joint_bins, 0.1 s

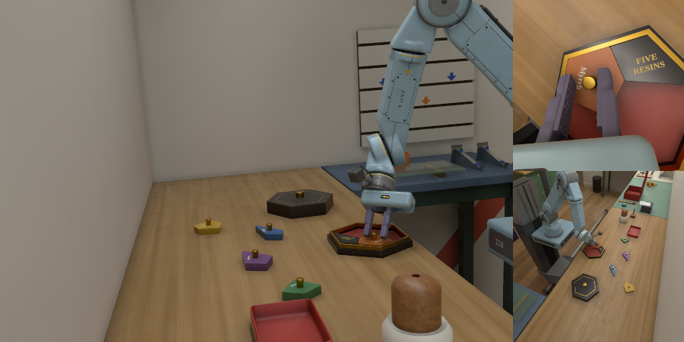R joints 8 35 -12 132 80 51 8, 489 -17 41, 39 51 -77, 80 -60 0, 24. Torso joints 490. Camera 827 1020 404, -10 -97 -20, -99 12 -7

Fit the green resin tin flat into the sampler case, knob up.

129 124 127 128 122 128 134 86 128
